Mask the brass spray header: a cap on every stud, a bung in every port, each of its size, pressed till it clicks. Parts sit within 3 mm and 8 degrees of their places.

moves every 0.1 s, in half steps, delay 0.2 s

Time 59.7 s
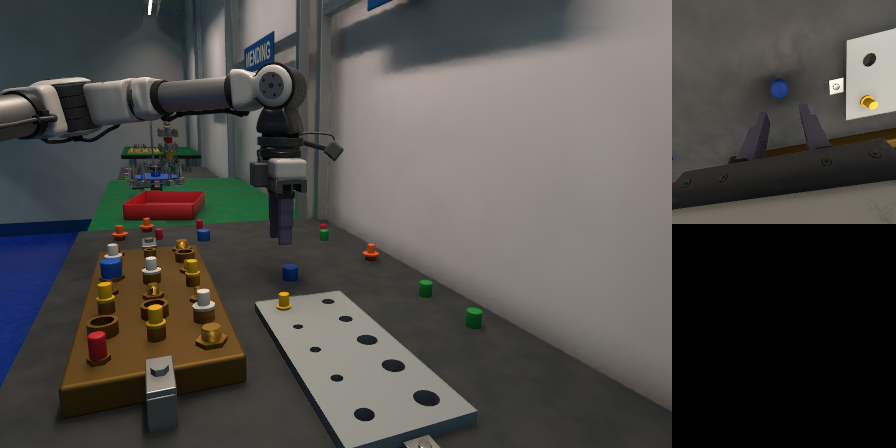C514 R478549419499600500540500408038e389498435

R505514505
hold
R500500500
hold
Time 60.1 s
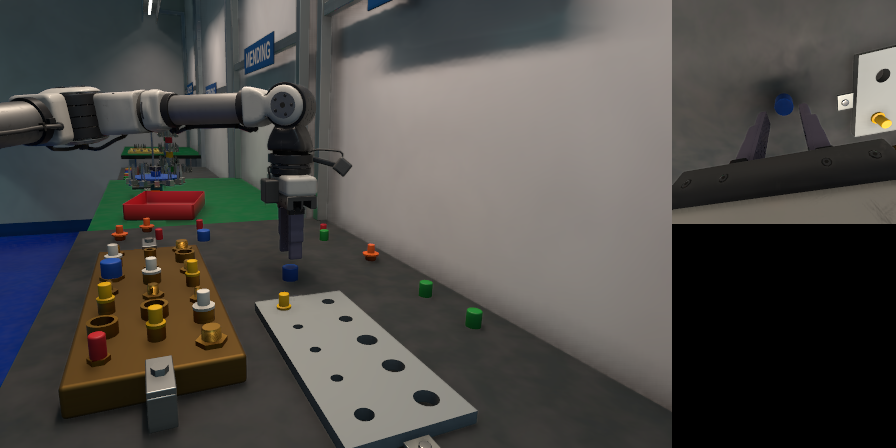C514 R481554421500600500540500408038e392501435

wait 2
R500524498
R500546498
R500540500
R500520500500502500462
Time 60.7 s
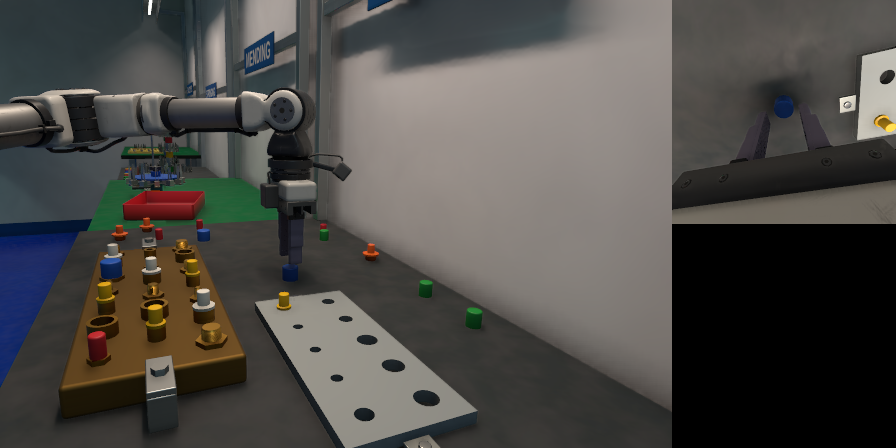C514 R481556421500600500540500408038e392502436

R500508500
R500504500500500500500
R500502500
R500502500
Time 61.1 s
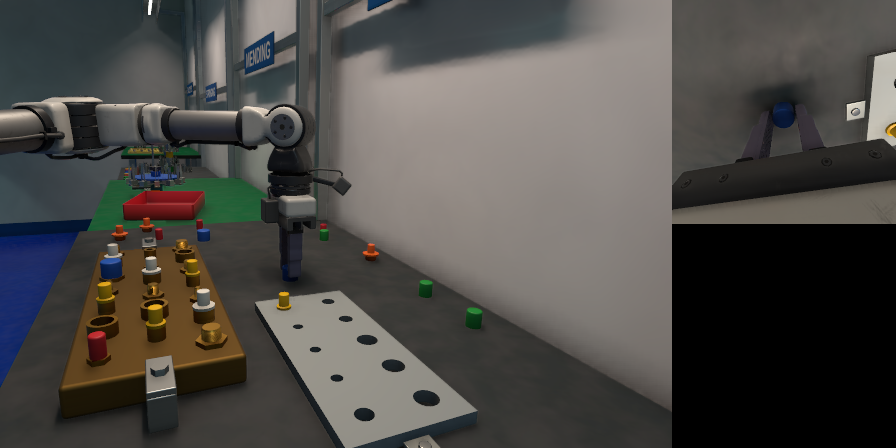C514 R481562421500600500539500408026e392505436

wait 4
R500482500
R499462496
R495450476
R490448453
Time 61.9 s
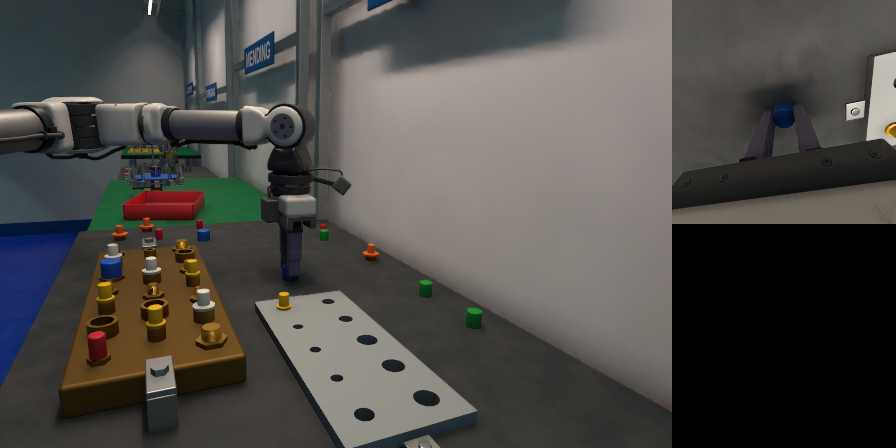C514 R481561421500600500539500408025e392504436

R488450432
R485454417
R481462408
R481468406
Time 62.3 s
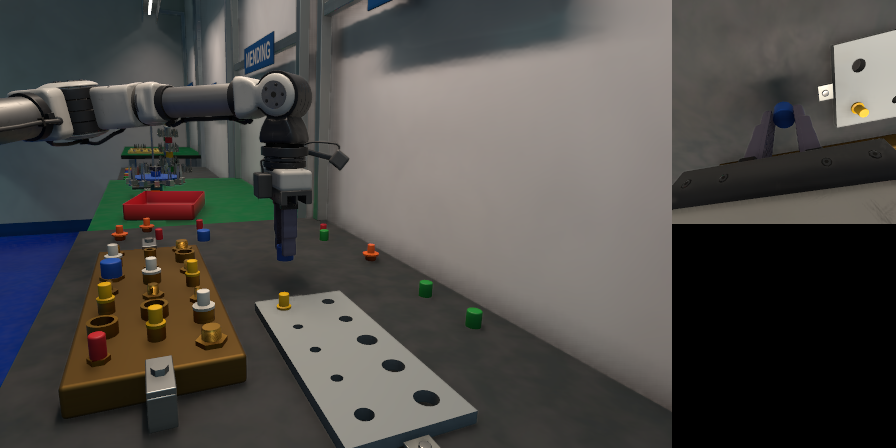C514 R479550412500600500539500408025e392498435

R481474404
R482480402
R480486400
R480490402
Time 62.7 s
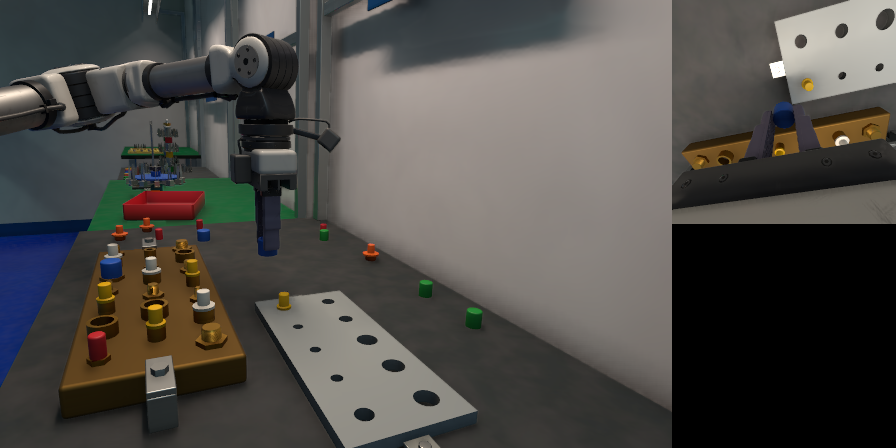C514 R475542391500600500539500408025e395492434

R480496402
R480502402
R484510413
R487518428500500502500
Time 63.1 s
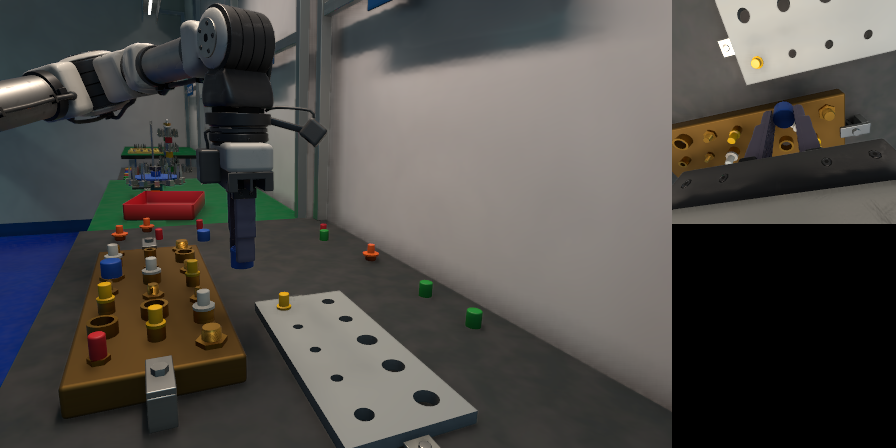C514 R471540369500600501539500408025e404488430

R488522448
R493520468
R497512487
hold
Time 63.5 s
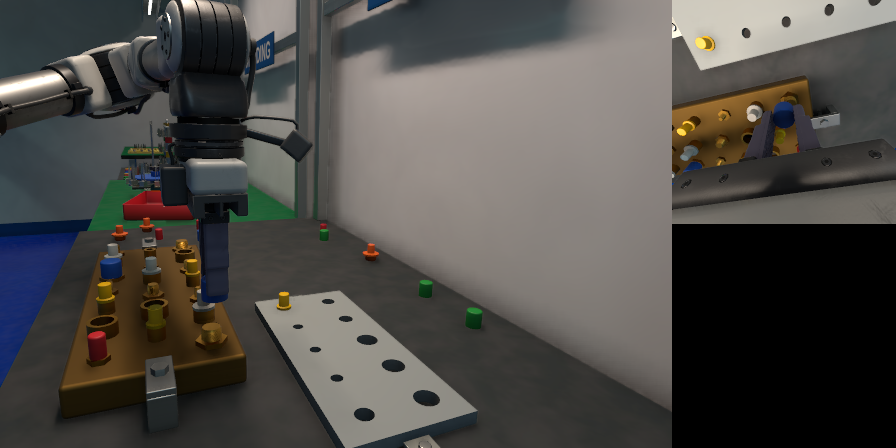C514 R468543353500600501539501408025e414486426

hold
R502514500
R504530501
R502532500
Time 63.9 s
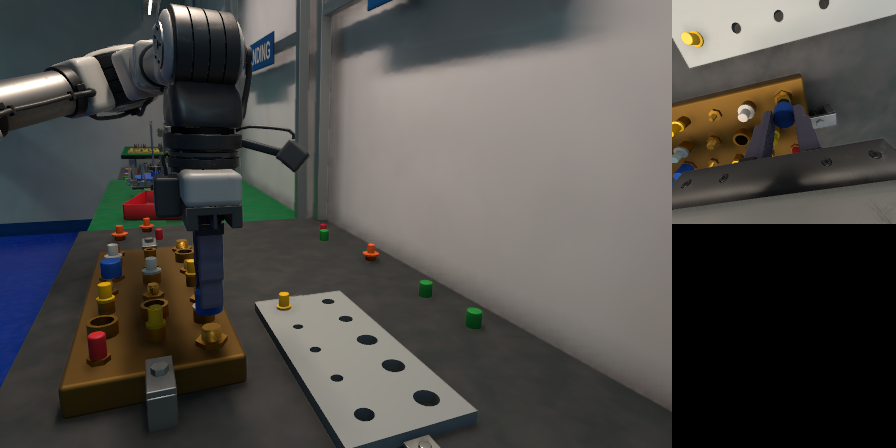C514 R467545352500600500539501408025e416487426

R500526500
R500524500
R500524500
R500522500
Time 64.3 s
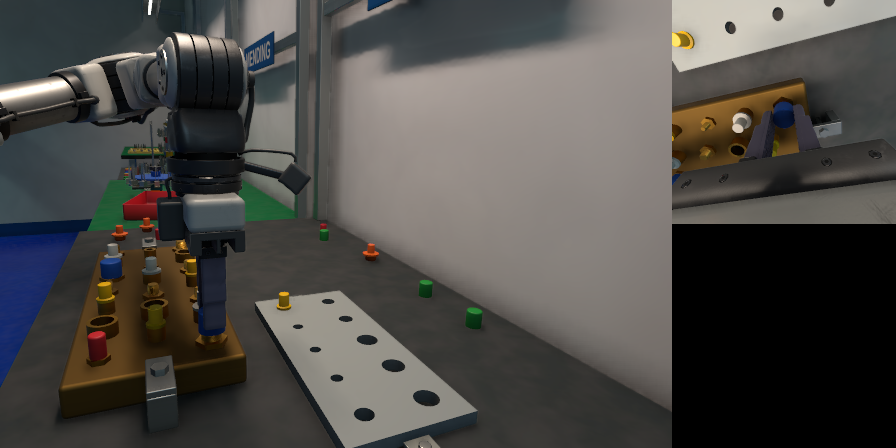C514 R468551352500600500539501408025e417489426

R500528500
R500528500
hold
hold
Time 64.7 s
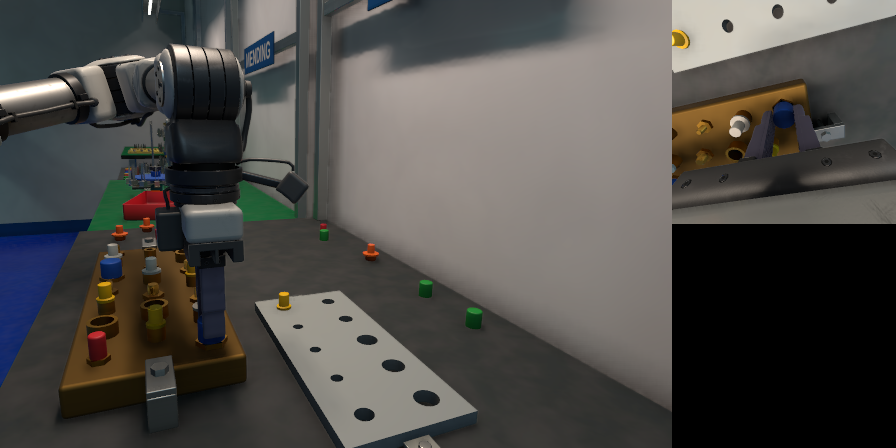C514 R467552352500600501539500408025e417490426

R500514500498500502513
R500502500
R500500500
hold
hold
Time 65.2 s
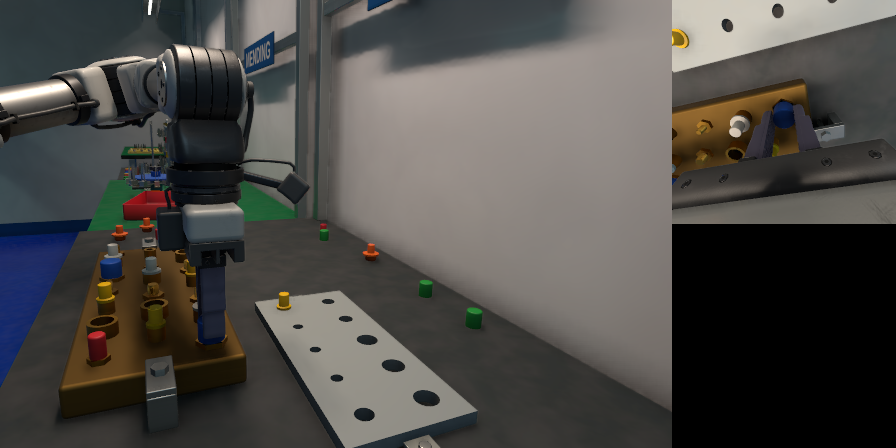C514 R467552352500600500540500408025e416490426

hold
hold
hold
R500480500
R506462501500502500494
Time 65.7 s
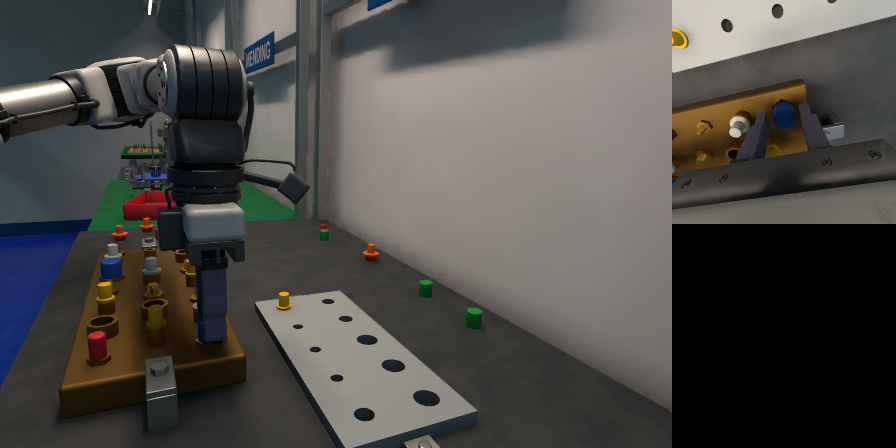C514 R467552352500600500540500408038e416490427

R529462510
R555474522500500500500
R577484531
R589490533
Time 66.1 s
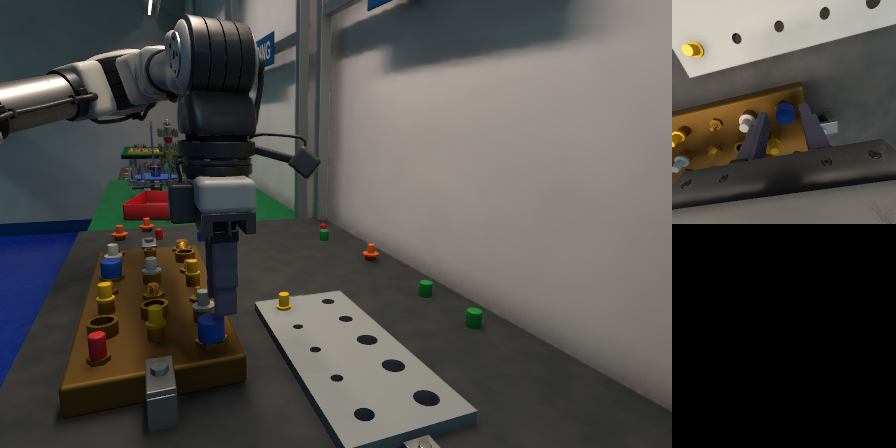C514 R472546353500600500539500408038e417488426

R591496534
R593500536
R593504536
R593506536
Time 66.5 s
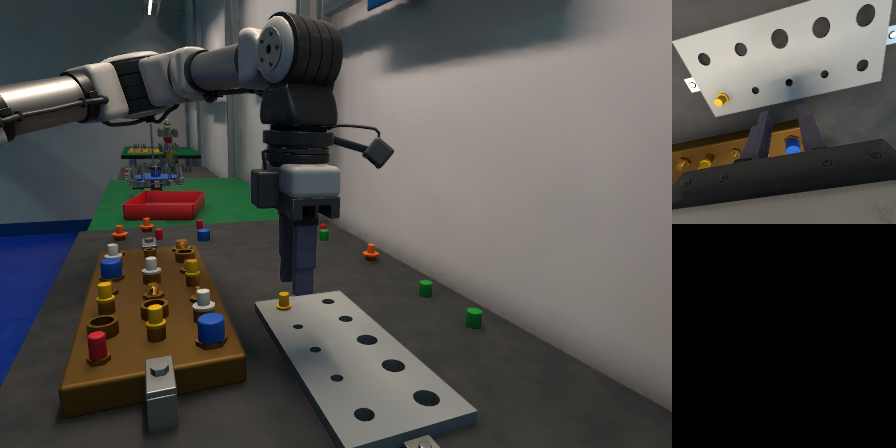C514 R488544360499600499539500408032e423489423

R593508536
R593512536
R593514534
R593516534
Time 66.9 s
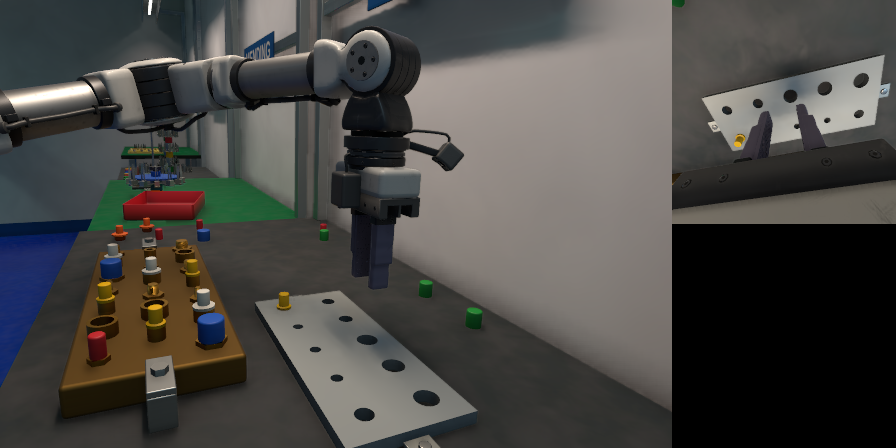C514 R511545369499600499539500408032e433491417

R591520534
R589524535
R579524531
R566524524
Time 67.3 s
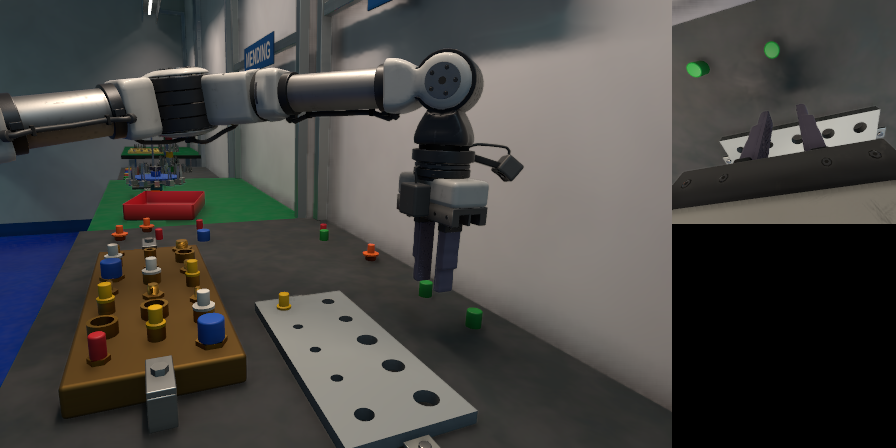C514 R531549376499600499539500408032e445495408

R549522519
R532518513
R517512506
hold
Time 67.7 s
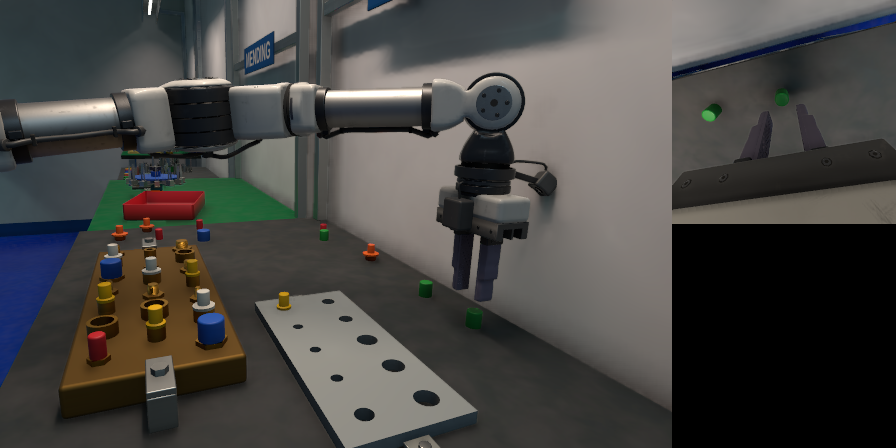C514 R543553381499600500539500408032e454499397

hold
hold
R500522502
R502542502
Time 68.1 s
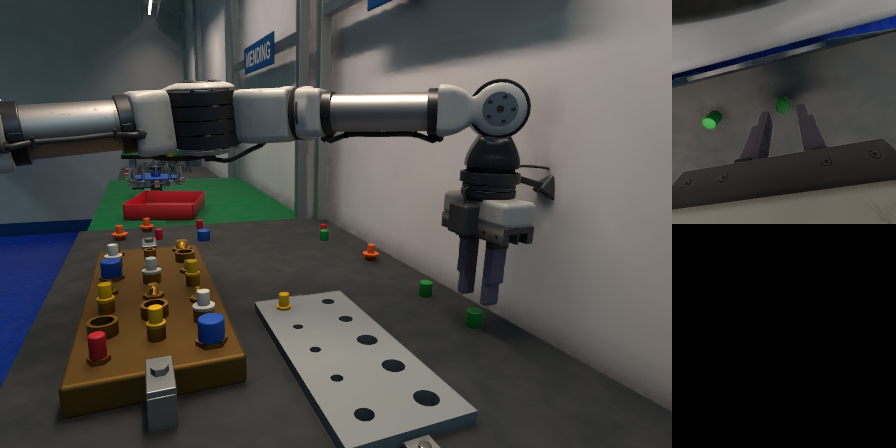C514 R545554381500600500539500408032e456500395

R502538502
R500520500500500500468
R498508498
R500504500
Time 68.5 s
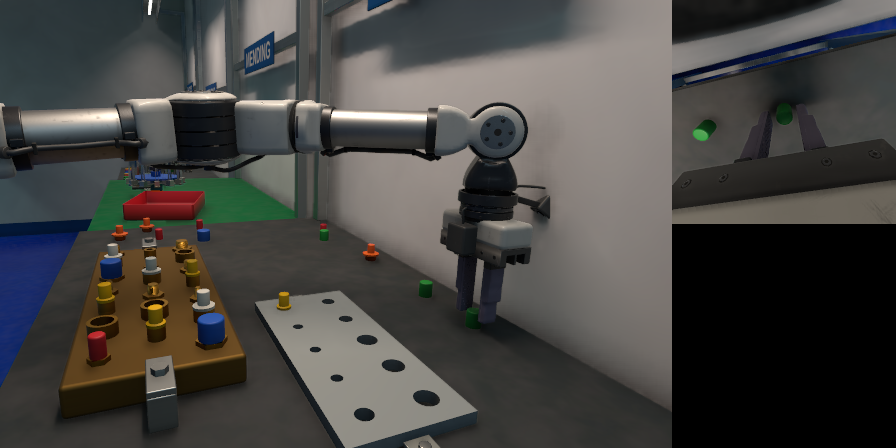C514 R545561382500600500539500408032e456503395

hold
hold
hold
hold
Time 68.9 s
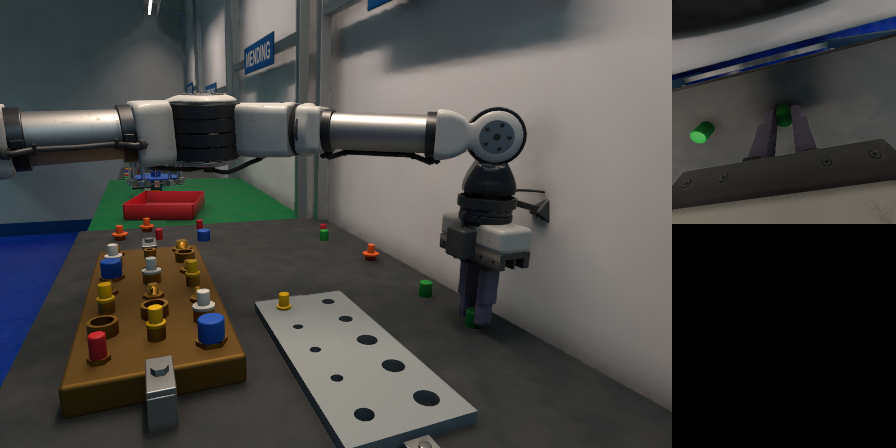C514 R545562382500600500539500408019e456504396

hold
R500480500
R496462501
R470456508
R439462518500498500500
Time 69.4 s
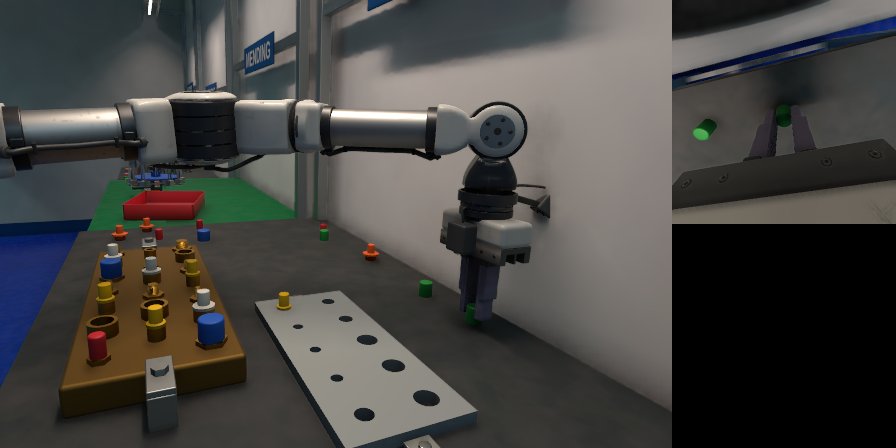C514 R545559382500600500539500408019e456503395

R415464527
R400468530500498500500
R395474531
R395478531500498502500
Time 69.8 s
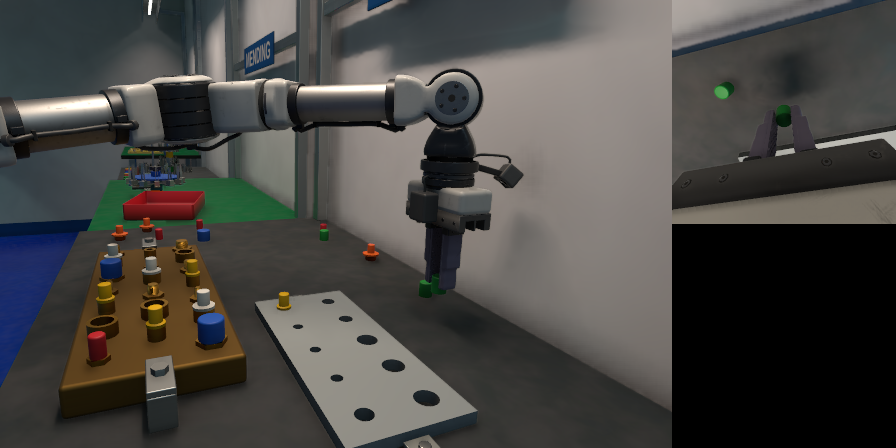C514 R531551386501600500540500408019e446497407

R395480531
R393482531498498502500
R393486531498496502500
R393488533
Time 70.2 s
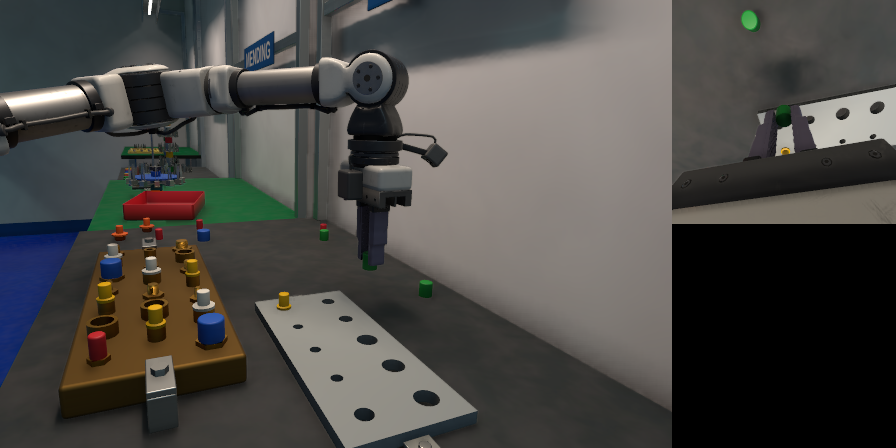C514 R508546392501600501541500409019e426493422

R393488533
R393490531500498502500
R393492531
R393492531500498500500
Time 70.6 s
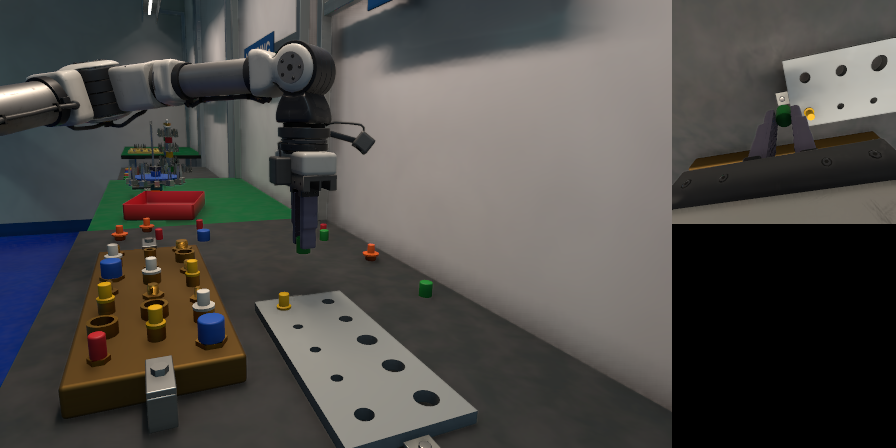C514 R485543399500600500543500410019e403491432

R393494533
R393496533500498502500
R393498533500498502500
R393500531500498502500e383504481
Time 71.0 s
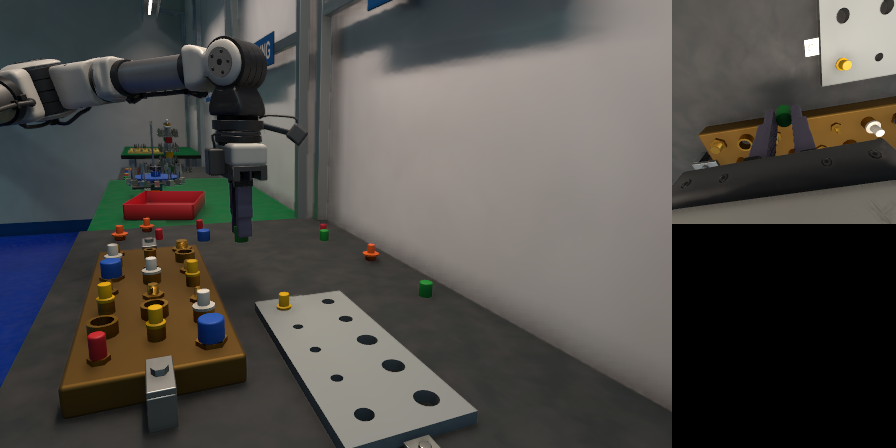C514 R462542406501600500544500410019e379491435

R393500531500498500500
R393502533
R395508533500498502500
R397512531500496502500
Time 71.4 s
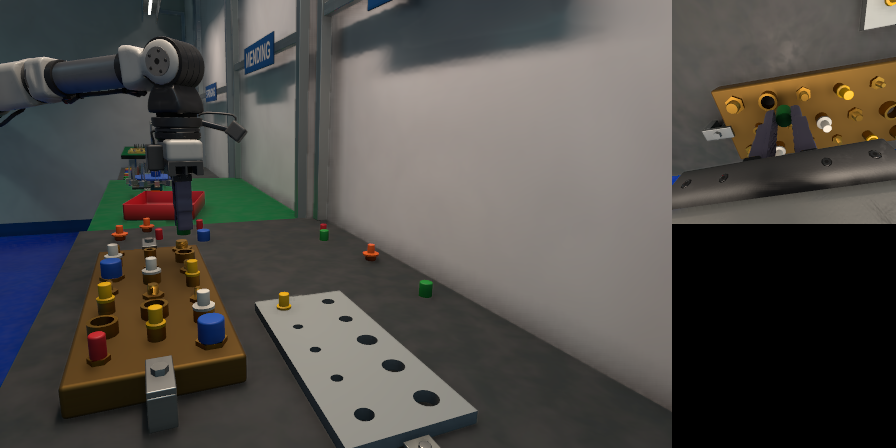C514 R438542413501600500545500411019e353493431

R409514526
R422516522
R443516519
R463514511
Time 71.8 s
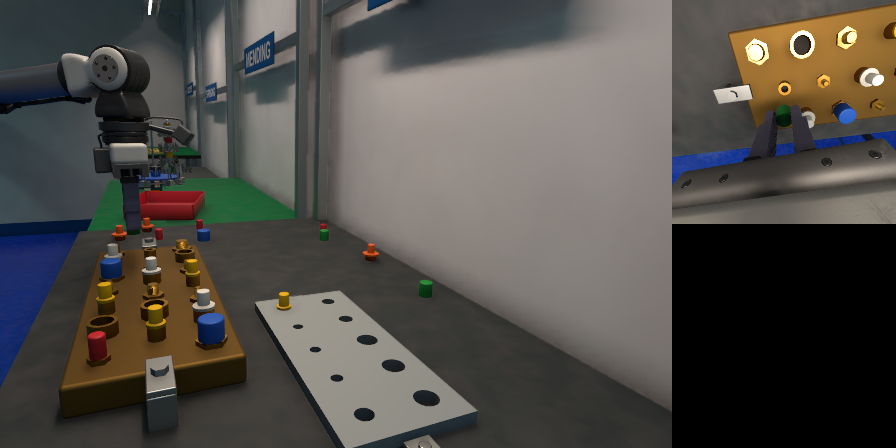C514 R417544419501600500547499412019e329500421

R483508505
hold
hold
R500510502
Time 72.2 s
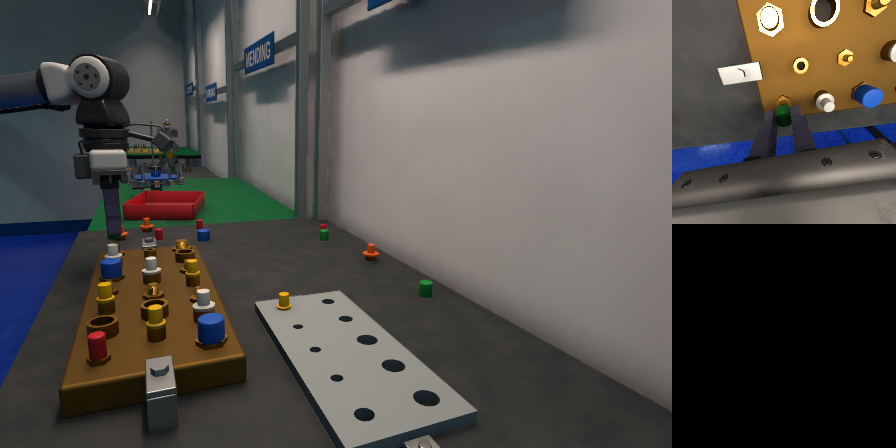C514 R410546421500600499547499412019e321503414

R498520502
R498524500
R500522500
R500524500502498500500
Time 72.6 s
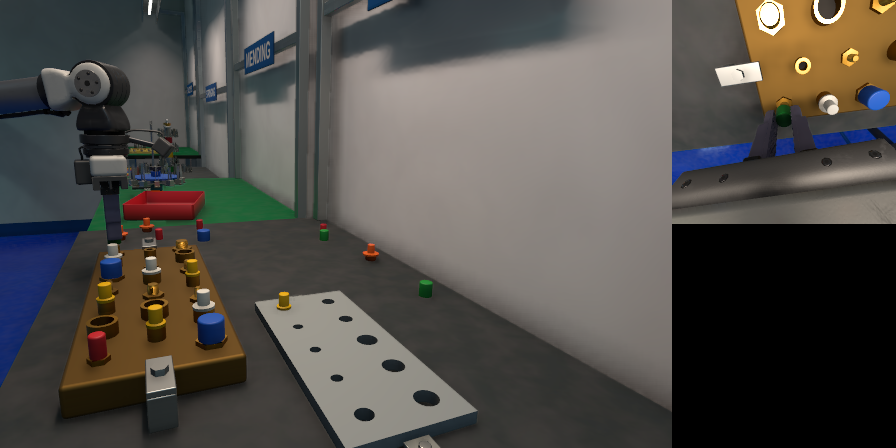C514 R410549421500600499547499412019e321505414

R500526500
R500522500
R498526502
hold
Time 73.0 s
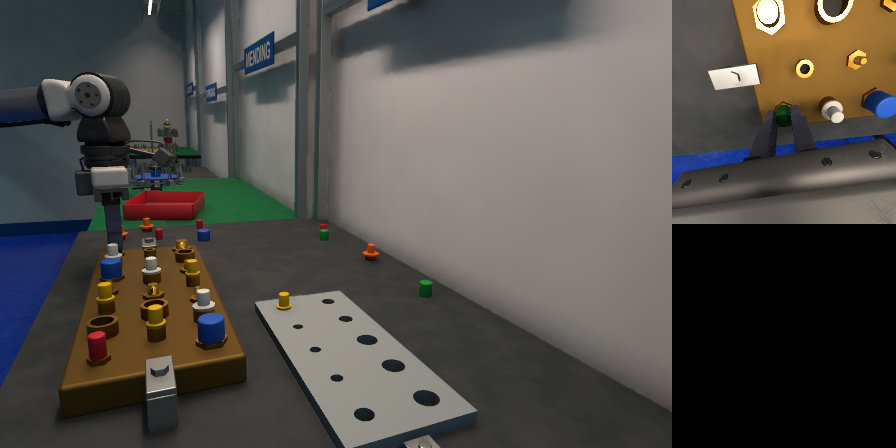C514 R410553421501600500547500412019e320507414

hold
R500514500498500502513
R500504500
R500500500
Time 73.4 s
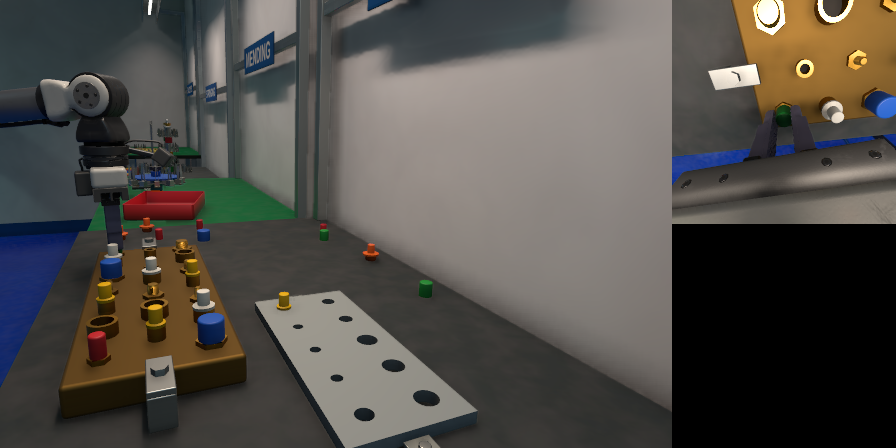C514 R410553421501600501547500412019e320507414

hold
hold
hold
hold
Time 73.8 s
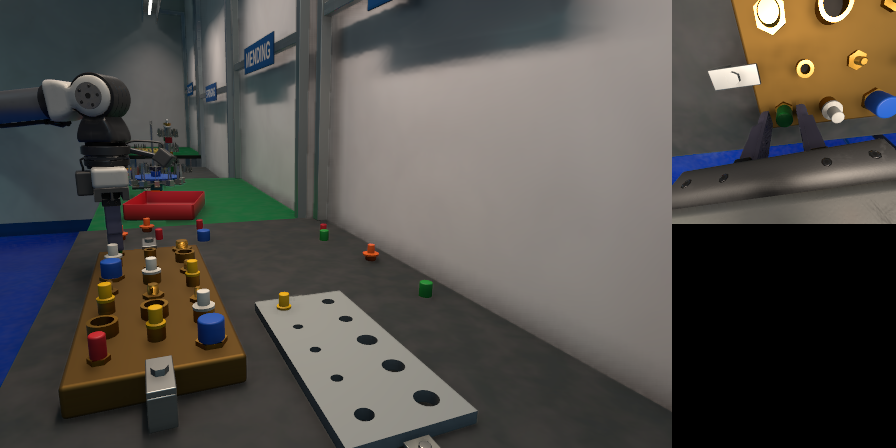C514 R410553421500600500548500412032e320507414

hold
R500480500
R497464505500498500494
R485464534502488500500
R470472563500474500500
R461482586500468500500
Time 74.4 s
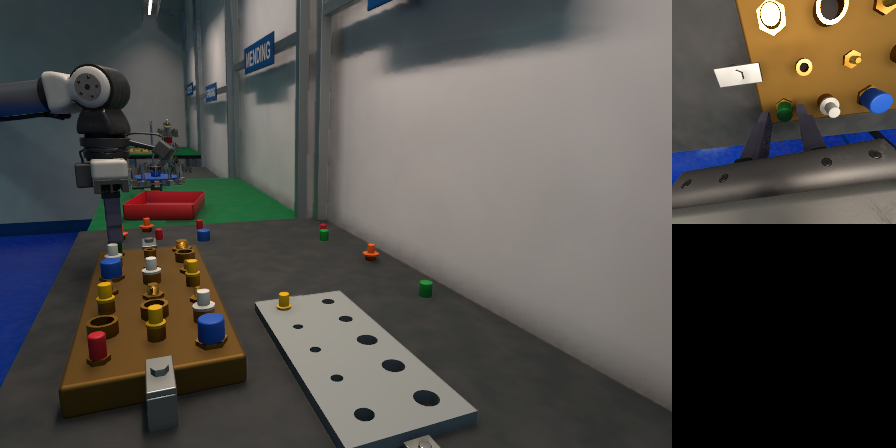C514 R410549421500600500548500412032e321505414

R457490597500468500500
R454498601500468500500
R454502601500468500500
R454508601502468500500
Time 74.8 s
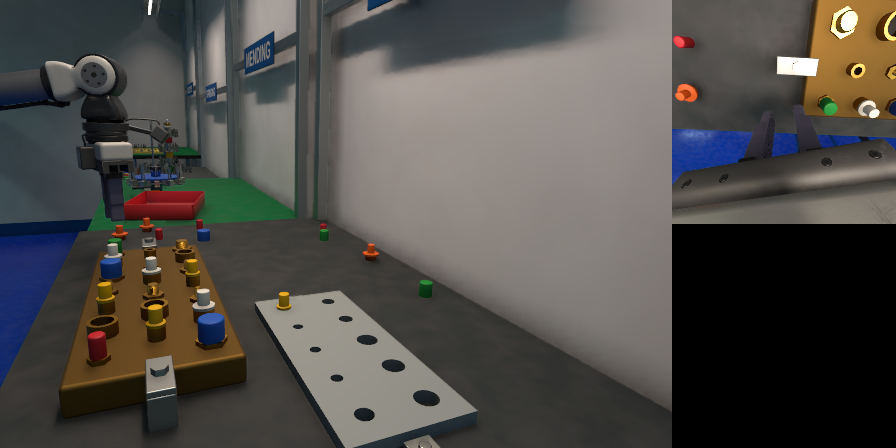C514 R402544438500600500566500425026e317503411

R455516599502468500500
R461524590502468500500
R468528575500470500500
R479528553500482500500
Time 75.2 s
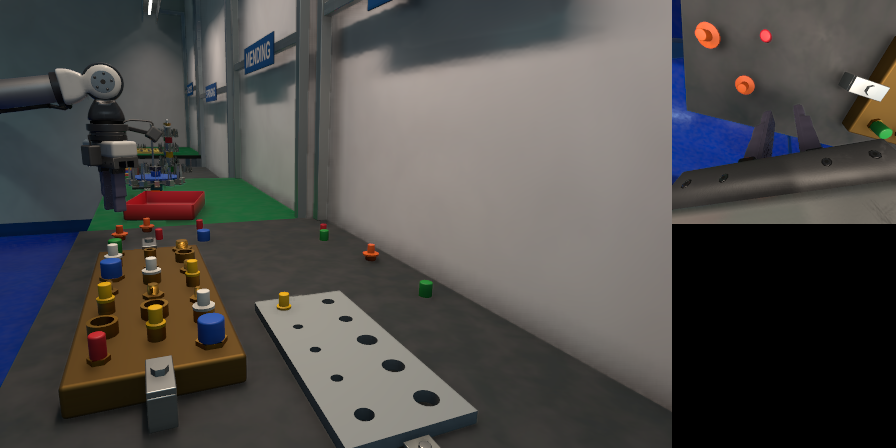C514 R392546460500600500582499443026e317504411

R487524532
R495514513
R499504504502500500500
hold
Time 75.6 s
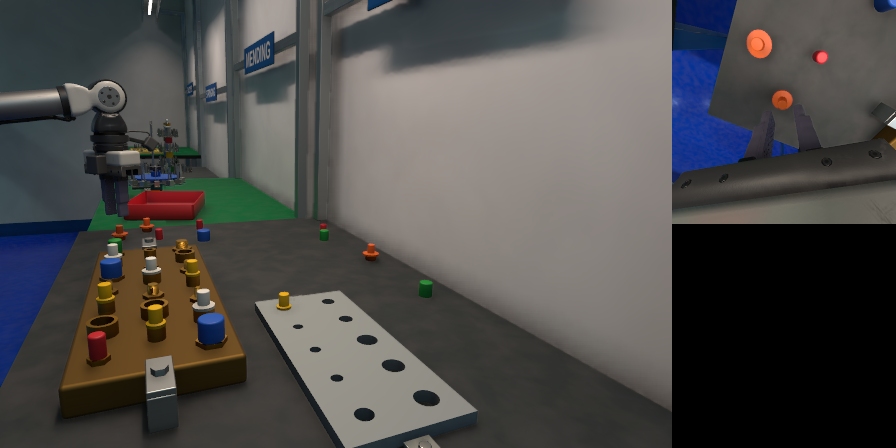C514 R386552472500600499589499455026e319506413

hold
R502526498
R505546497
R504540499
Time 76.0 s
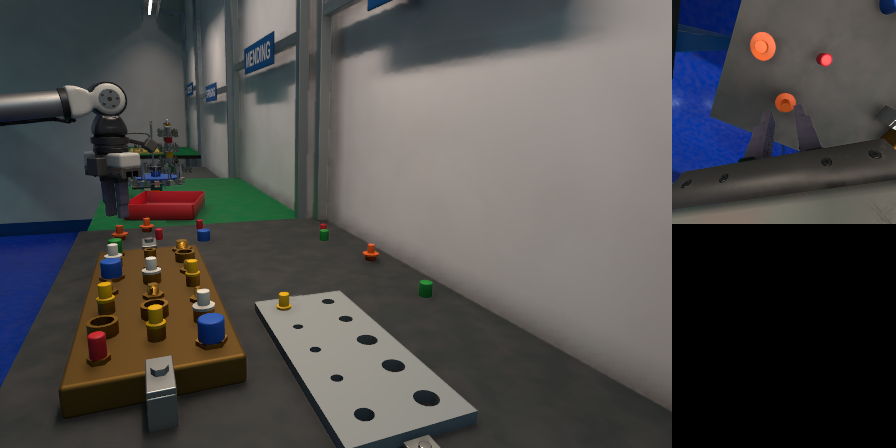C514 R386552473500600500589500455026e319506413

R502520500500500500474
R500508500
hold
R500502500
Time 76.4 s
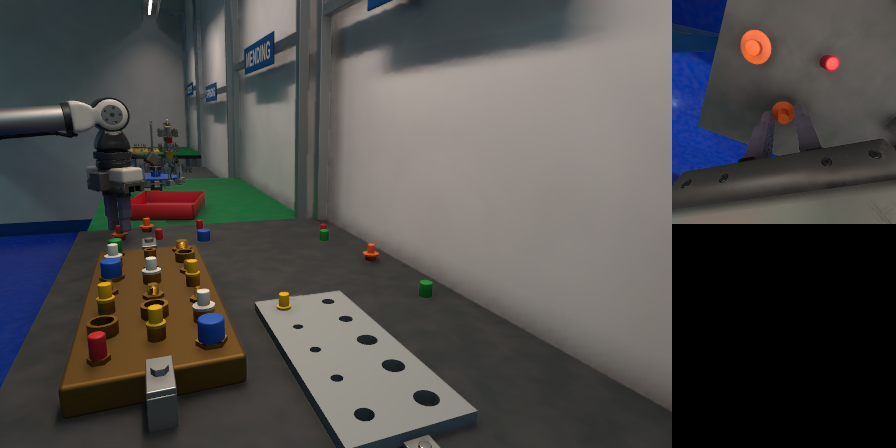C514 R387560473500600500589500455026e319510413

hold
hold
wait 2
R500482500
R503462497500502500500
